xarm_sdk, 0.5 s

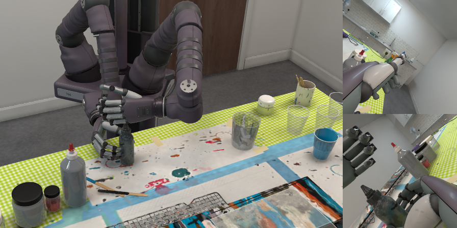R 593 270 64, 27 95 -14, 96 -27 0, 39, tips 17 14 140, 21 68 140, 4 68 140, -13 67 136, -27 66 121. L 566 215 217, -40 -89 -21, -90 43 -12, 0, tips 72 -109 89, 22 -80 119, 5 -84 127, -13 -78 121, -31 -68 102. Camera 1687 717 977, -80 -22 -55, -30 95 5
right.set_servo_cartesian([592.6, 270.3, 63.8, -178.7, -81.8, 72.7])
right.set_gripper_position(293)
right.move_thumb(16.6, 13.6, 139.5)
right.move_index(20.7, 68.0, 140.3)
right.move_middle(3.9, 68.0, 140.4)
right.move_ring(-12.6, 66.9, 136.5)
right.move_little(-27.2, 66.2, 120.5)
left.set_servo_cartesian([566.2, 214.8, 216.5, -150.1, -76.1, -144.5])
left.set_gripper_position(0)
left.move_thumb(71.8, -108.5, 89.3)
left.move_index(22.4, -79.7, 118.8)
left.move_middle(4.6, -84.0, 126.8)
left.move_ring(-12.9, -78.1, 120.8)
left.move_little(-30.8, -67.8, 102.4)

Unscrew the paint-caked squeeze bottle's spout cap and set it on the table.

right.set_servo_cartesian([592.8, 269.6, 57.8, -188.4, -81.8, 82.4])
right.set_gripper_position(182)
right.move_thumb(18.6, 58.6, 125.5)
right.move_index(19.7, 41.0, 131.2)
right.move_middle(4.9, 53.0, 135.4)
right.move_ring(-11.5, 59.9, 134.5)
right.move_little(-27.2, 63.2, 120.5)
left.set_servo_cartesian([566.3, 214.7, 216.5, -150.1, -76.1, -144.6])
left.move_thumb(71.8, -108.9, 88.5)
left.move_index(22.4, -79.5, 118.8)
left.move_middle(4.6, -83.8, 126.7)
left.move_ring(-13.1, -78.6, 121.2)
